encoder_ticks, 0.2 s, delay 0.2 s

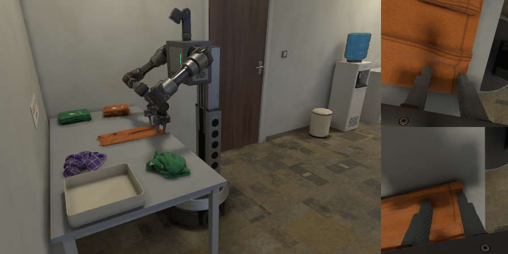R joints 56 22 -100 119 -67 -38 85, 299 -71 800, -1 26 -97, -100 -1 1, 34. L joints 64 18 -112 119 -56 -38 90, 297 61 800, 1 -26 -96, -100 -1 0, 34. Torso joints 813. Base. Camera 840 1627 1454, -41 -84 -36, -89 45 -2
2685,2301,913,3397,1291,1611,3014,34,2773,2254,773,3403,1406,1613,3075,34,813,0,0,2048

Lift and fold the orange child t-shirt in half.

2678,2301,913,3387,1299,1609,3001,34,2767,2253,773,3393,1412,1613,3064,34,813,0,0,2048
